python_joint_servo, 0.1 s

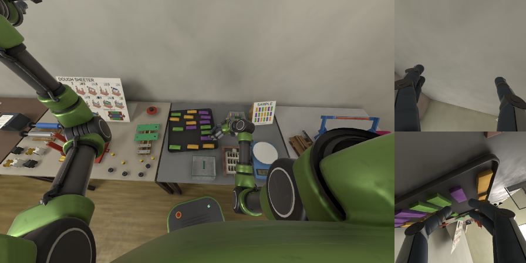R joints 21 -2 109 35 -72 -156, 516 -215 54, 14 73 -67, -90 37 22, 30, tips 0 -24 146, 12 23 146, -12 23 146. L joints 11 63 114 -4 -110 -7, 714 346 728, 94 17 28, 26 16 -95, 126, tips 0 75 145, 12 -74 147, -12 -74 147. Torso joints 589. Base. Head -14 57. Camera 102 -17 781, 53 -13 -84, -24 -97 0
right.servo_j([0.368, -0.033, 1.905, 0.610, -1.261, -2.730])
right.gripper.move(0.030)
right.move_thumb(0.000, -0.024, 0.146)
right.move_index(0.012, 0.023, 0.146)
right.move_middle(-0.012, 0.023, 0.146)
left.servo_j([0.188, 1.096, 1.989, -0.065, -1.917, -0.115])
left.gripper.move(0.126)
left.move_thumb(0.000, 0.075, 0.145)
left.move_index(0.012, -0.074, 0.147)
left.move_middle(-0.012, -0.074, 0.147)
torso.move(0.589)
base.move(0.000, 0.000, 0.000)
head.move(-0.242, 0.994)

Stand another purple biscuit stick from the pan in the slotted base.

right.servo_j([0.367, -0.036, 1.902, 0.611, -1.251, -2.736])
right.gripper.move(0.031)
right.move_index(0.012, 0.024, 0.147)
right.move_middle(-0.012, 0.023, 0.147)
head.move(-0.240, 0.994)
